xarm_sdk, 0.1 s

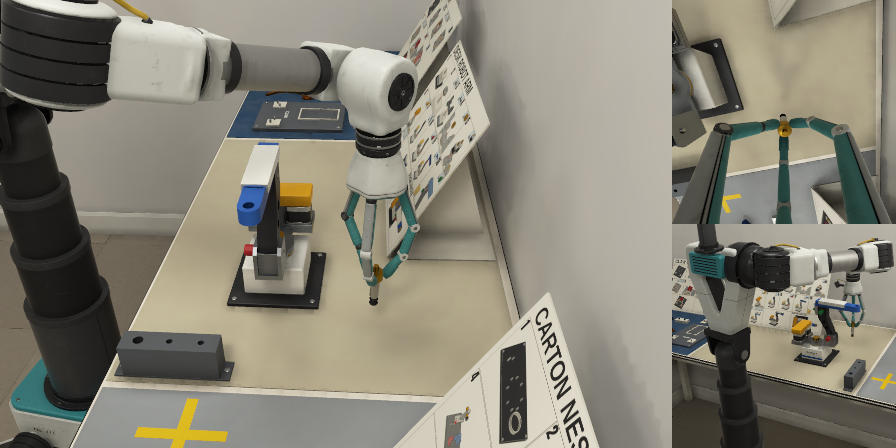R 648 -115 102, 0 0 -100, 83 -56 0, 17, tips 0 -14 199, 13 8 201, -14 8 200. Base. Camera 764 -874 686, -19 82 -55, 98 22 -1
arm.set_servo_cartesian([648.0, -115.0, 101.7, 180.0, -0.1, 55.8])
arm.set_gripper_position(84)
arm.move_thumb(0.0, -13.8, 199.5)
arm.move_index(13.2, 8.2, 200.5)
arm.move_middle(-13.8, 7.7, 200.3)
base.move(0.0, 0.0, 0.0)

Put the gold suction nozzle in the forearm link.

arm.set_servo_cartesian([640.0, -122.2, 148.4, 179.6, 0.0, 56.8])
arm.set_gripper_position(12)
arm.move_thumb(0.0, -5.7, 196.8)
arm.move_index(5.9, 3.4, 197.8)
arm.move_middle(-6.5, 1.3, 197.3)
base.move(0.1, 0.0, 0.0)
